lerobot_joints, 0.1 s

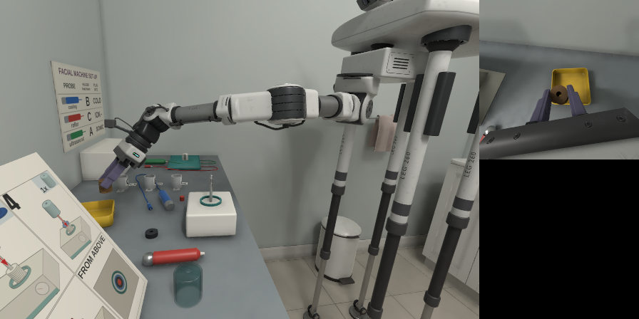R joints -34 92 102 69 124 61 -72, 1006 53 122, 61 26 -75, 39 -92 1, 31. Torso joints 666. Base. Camera 791 715 367, -22 -94 -26, -98 21 5
{"j1.pos": -33.6, "j2.pos": 91.7, "j3.pos": 101.6, "j4.pos": 69.2, "j5.pos": 123.8, "j6.pos": 61.2, "j7.pos": -72.2, "grip.pos": 28, "t1.pos": 666.0, "forward.pos": 0.0, "left.pos": 0.0, "turn_left.pos": 0.0}

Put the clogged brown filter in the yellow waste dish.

{"j1.pos": -25.4, "j2.pos": 88.3, "j3.pos": 101.7, "j4.pos": 53.8, "j5.pos": 122.9, "j6.pos": 57.1, "j7.pos": -66.7, "grip.pos": 0, "t1.pos": 666.0, "forward.pos": 0.0, "left.pos": 0.1, "turn_left.pos": 0.0}
